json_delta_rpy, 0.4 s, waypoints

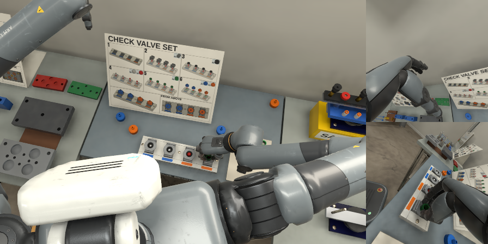R 313 -230 50, -1 0 -100, 42 91 0, 15, tips 16 31 124, 25 61 125, 6 62 125, -14 42 56. L 624 47 506, 0 0 -100, -100 0 0, 96, tips 17 13 122, 29 -106 123, 6 -107 125, -18 -107 121. Camera 24 -73 1032, 41 -9 -91, -21 -98 0

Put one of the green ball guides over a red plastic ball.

{"right": {"position": {"x": -0.7, "y": -0.1, "z": 0.8}, "grip": 0.18, "thumb": {"thumb_x": -0.1, "thumb_y": -1.0, "thumb_z": 0.0}, "index": {"index_x": 0.0, "index_y": 2.0, "index_z": -0.2}, "middle": {"middle_x": 0.0, "middle_y": 1.0, "middle_z": 0.0}, "ring": {"ring_x": 0.1, "ring_y": 0.0, "ring_z": -0.1}}, "left": {"position": {"x": 0.3, "y": 0.0, "z": -0.2}, "rotation": {"roll": 0.0, "pitch": 0.0, "yaw": -0.3}}}
